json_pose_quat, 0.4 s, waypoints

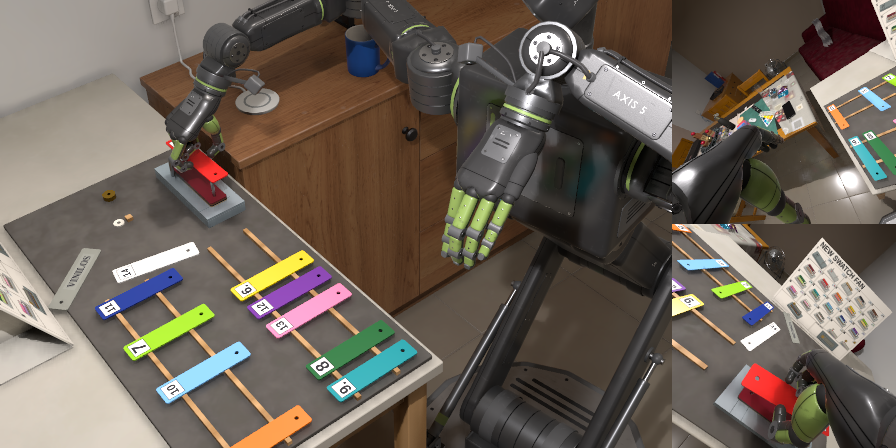R 296 -564 937, -1 -1 -100, 99 -12 -1, 19, tips 17 22 107, 17 69 108, 6 45 62, -10 43 56, -22 42 51. L 364 92 1192, 0 0 -100, -100 0 0, 96, tips 15 12 123, 21 -106 124, 4 -106 125, -13 -107 122, -28 -104 102. Base. Camera 1088 570 1945, -53 -54 -65, -67 74 -6
{"right": {"position": [0.296, -0.564, 0.937], "rotation": [0.001, -0.747, -0.665, 0.007], "gripper": 0.019, "thumb": [0.017, 0.022, 0.107], "index": [0.017, 0.069, 0.108], "middle": [0.006, 0.045, 0.062], "ring": [-0.010, 0.043, 0.056], "little": [-0.022, 0.042, 0.051]}, "left": {"position": [0.364, 0.092, 1.192], "rotation": [0.000, -0.707, 0.707, 0.001], "gripper": 0.096, "thumb": [0.015, 0.012, 0.123], "index": [0.021, -0.106, 0.124], "middle": [0.004, -0.106, 0.125], "ring": [-0.013, -0.107, 0.122], "little": [-0.028, -0.104, 0.102]}, "base": [0.000, 0.000, 0.000]}

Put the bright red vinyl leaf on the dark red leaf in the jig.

{"right": {"position": [0.292, -0.582, 0.930], "rotation": [0.002, -0.769, -0.639, 0.010], "gripper": 0.004, "thumb": [0.017, 0.027, 0.105], "index": [0.018, 0.061, 0.105], "ring": [-0.010, 0.043, 0.055], "little": [-0.021, 0.041, 0.051]}, "left": {"rotation": [0.000, -0.708, 0.707, 0.000]}}
